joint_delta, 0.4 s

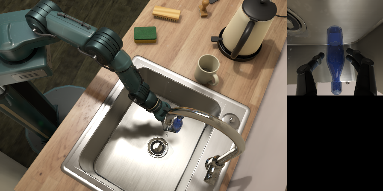R joints -4 48 78 79 -10 -25 -85, 591 -342 813, 58 -46 -67, 62 79 0, 51, tips 0 -33 122, 10 32 123, -10 32 123. Torso joints 726. Camera 393 -616 1790, 9 40 -91, 98 -22 0

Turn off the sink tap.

R491512483524497493500502t500499500i500502500m500501500
